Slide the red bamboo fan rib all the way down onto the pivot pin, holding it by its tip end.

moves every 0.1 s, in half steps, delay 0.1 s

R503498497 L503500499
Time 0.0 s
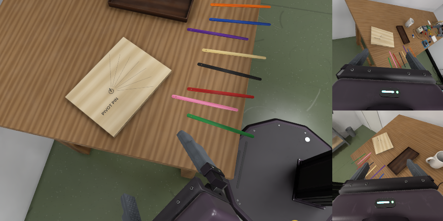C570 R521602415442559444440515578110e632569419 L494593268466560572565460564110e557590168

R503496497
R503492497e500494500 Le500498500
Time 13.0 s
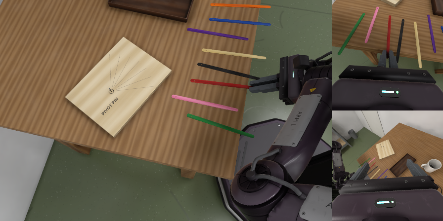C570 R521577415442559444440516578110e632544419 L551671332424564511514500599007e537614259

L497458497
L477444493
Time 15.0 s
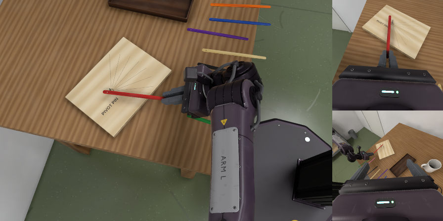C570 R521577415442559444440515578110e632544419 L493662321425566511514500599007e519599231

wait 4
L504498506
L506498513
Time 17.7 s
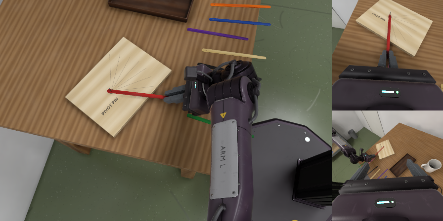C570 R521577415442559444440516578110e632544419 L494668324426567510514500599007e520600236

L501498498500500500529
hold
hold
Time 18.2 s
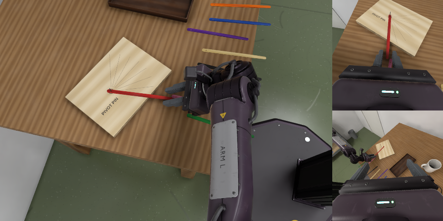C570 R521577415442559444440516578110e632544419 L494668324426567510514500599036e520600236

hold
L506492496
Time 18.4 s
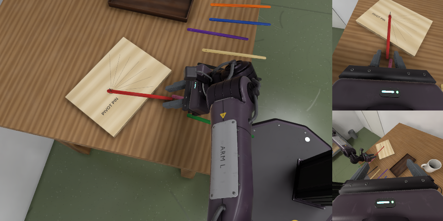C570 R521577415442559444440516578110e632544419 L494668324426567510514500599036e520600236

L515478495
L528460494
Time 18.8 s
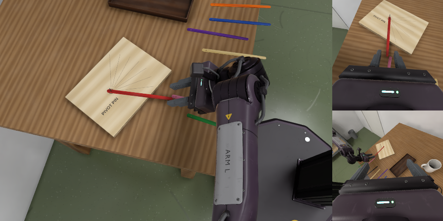C570 R521577415442559444440516578110e632544419 L498661323427567511514500599036e521601234

L542436491
L538442491e521524491
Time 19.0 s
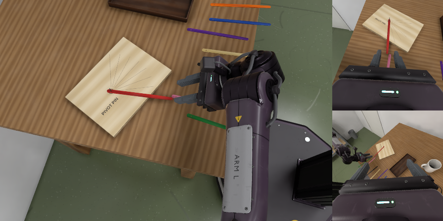C570 R521577415442559444440516578110e632544419 L504653322427567511514500599036e525606230

L533450494e517518496
L521466495
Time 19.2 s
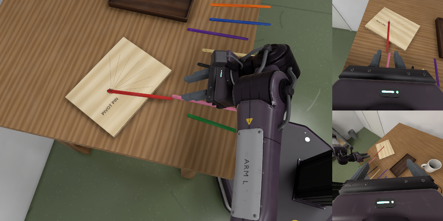C570 R521577415442559444440515578110e632544419 L508647322427567510514500599036e527608229

L510484497
hold
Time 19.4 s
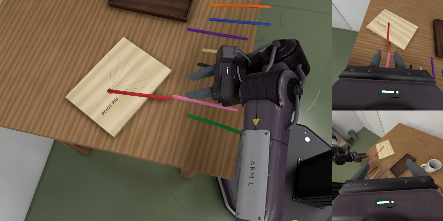C570 R521577415442559444440515578110e632544419 L509645322427567510514500599036e528609229

hold
hold
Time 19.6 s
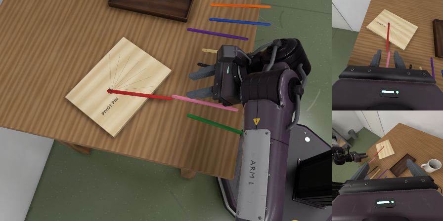C570 R521577415442559444440516578110e632544419 L509645322426567510514500599036e528609230

hold
hold
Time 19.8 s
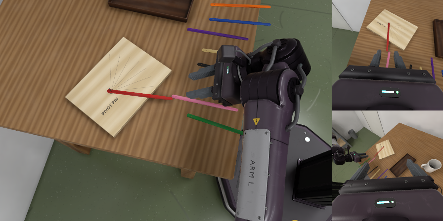C570 R521577415442559444440516578110e632544419 L509645322426567510514500599036e528609230

hold
hold
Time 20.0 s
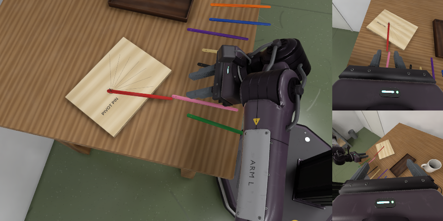C570 R521577415442559444440516578110e632544419 L509645322426567510514500599036e528609230

hold
hold
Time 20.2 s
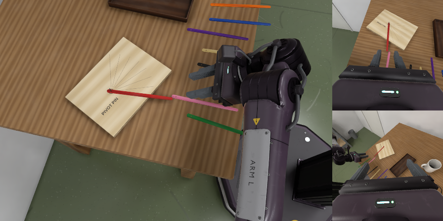C570 R521577415442559444440516578110e632544419 L509645322426567510514500599036e528609230

done
